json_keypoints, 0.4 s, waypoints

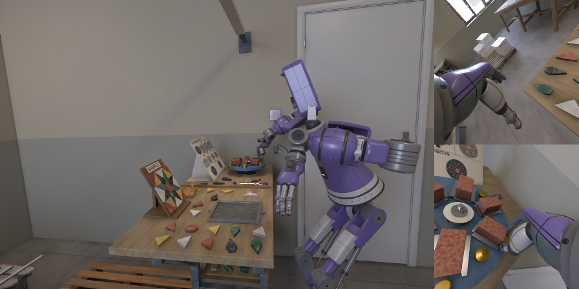R 181 -597 84, 0 0 -100, 18 -98 0, 5, tips 15 32 124, 20 59 126, 7 45 63, -10 44 56. L 415 423 158, 0 0 -100, -64 -77 0, 96, tips 15 12 123, 21 -106 124, 4 -106 125, -13 -107 122. Base. Camera 726 1174 480, -13 -98 -15, -99 13 -5
{"right": {"points": [181.1, -596.9, 204.3, 178.5, -584.4, 84.3, 183.1, -609.4, 84.3], "thumb": [15.2, 31.7, 123.8], "index": [20.1, 59.2, 125.7], "middle": [6.8, 45.0, 63.0], "ring": [-10.0, 43.5, 55.6]}, "left": {"points": [415.5, 422.9, 278.3, 377.8, 378.4, 158.5, 452.5, 467.2, 158.2], "thumb": [15.1, 12.0, 123.1], "index": [21.1, -105.7, 124.2], "middle": [4.0, -106.3, 125.3], "ring": [-12.5, -106.9, 121.6]}, "base": [0.0, 0.0, 0.000]}

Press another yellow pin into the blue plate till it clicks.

{"right": {"points": [181.3, -597.0, 205.2, 177.7, -579.0, 85.2, 184.3, -615.0, 85.2], "thumb": [15.5, 25.5, 123.7], "index": [18.3, 70.2, 125.6], "middle": [6.8, 44.0, 68.0], "ring": [-10.0, 42.5, 60.6]}, "left": {"points": [415.3, 423.0, 278.6, 377.6, 378.5, 158.7, 452.3, 467.3, 158.4]}}
